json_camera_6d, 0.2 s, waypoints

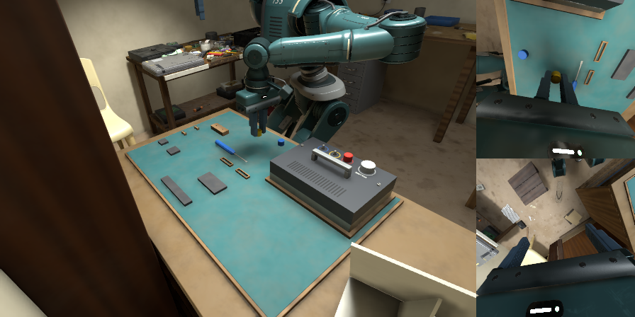R -156 -594 1137, 6 81 58, 24 55 -80, 110. L 56 -80 774, 5 81 58, -82 36 -44, 19. Base. Camera 477, -6 -81 -58
{"right": {"position": [-0.156, -0.594, 1.137], "rotation": [0.968, -0.191, 0.161, 0.241, 0.553, -0.797], "gripper": 0.110}, "left": {"position": [0.056, -0.080, 0.774], "rotation": [0.565, 0.455, -0.688, -0.823, 0.360, -0.439], "gripper": 0.019}, "base": [0.000, 0.000, 0.000]}

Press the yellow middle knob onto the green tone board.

{"right": {"position": [-0.156, -0.594, 1.137], "rotation": [0.968, -0.190, 0.161, 0.241, 0.553, -0.797], "gripper": 0.110}, "left": {"position": [0.103, -0.078, 0.738], "rotation": [0.718, 0.370, -0.589, -0.693, 0.450, -0.563], "gripper": 0.009}, "base": [0.000, 0.000, 0.000]}
